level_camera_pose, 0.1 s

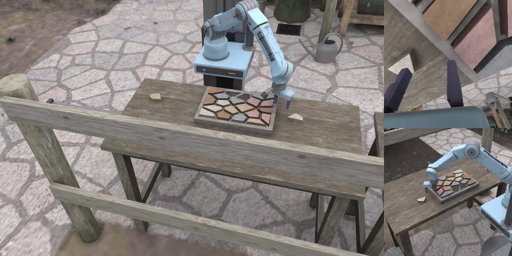R 360 1107 1326, 0 100 0, -71 0 70, 59. Base. Camera 1184, -4 69 72, 100 6 0
R590777581500600500429500570059 B500500500

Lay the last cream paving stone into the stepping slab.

R602779576499600500441500581070
